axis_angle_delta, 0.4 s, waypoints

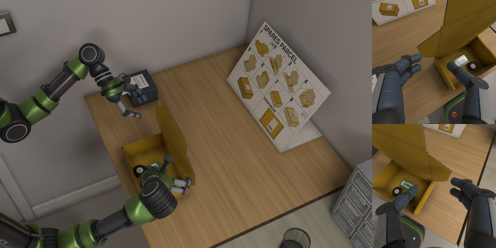R 602 -159 970, 62 34 -71, 52 -85 5, 64, tips 0 -41 145, 12 41 146, -12 40 146. L 608 154 967, 61 -35 -71, -54 -84 -5, 50, tips 0 34 146, 12 -33 147, -12 -33 147. Base. Camera 330 -824 2121, 26 57 -78, 91 -42 0

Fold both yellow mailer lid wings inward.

right position: -0.1 0.0 0.4; rotation: -0.08 -0.14 0.99 1.9; gripper: 6.5; thumb: 0.0 -0.1 0.0; index: 0.0 0.1 0.0; middle: 0.0 0.1 0.0
left position: -0.1 -0.4 0.5; rotation: -0.13 -0.11 -0.99 2.1; thumb: 0.0 0.0 0.0; index: 0.0 0.0 0.0; middle: 0.0 0.0 0.0
base: 0.0 0.0 0.0
